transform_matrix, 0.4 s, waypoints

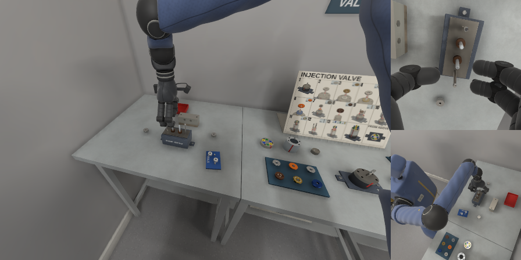R 620 130 124, 0 0 -100, -100 10 0, 42, tips 0 -33 159, 15 31 160, -15 31 160. Base. Head 3 40. Camera 140 2 479, 76 4 -65, 5 -100 0
matrix: -0.097 -0.995 0.002 0.620 -0.995 0.097 0.001 0.130 -0.001 -0.002 -1.000 0.124; gripper: 0.042; thumb: 0.000 -0.033 0.159; index: 0.015 0.031 0.160; middle: -0.015 0.031 0.160
base: 0.000 0.000 0.000
head: 0.053 0.701

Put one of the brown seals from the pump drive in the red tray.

matrix: -0.097 -0.995 0.002 0.620 -0.995 0.097 0.001 0.130 -0.001 -0.002 -1.000 0.098; gripper: 0.021; thumb: 0.000 -0.024 0.159; index: 0.015 0.019 0.159; middle: -0.015 0.019 0.160
head: 0.055 0.701
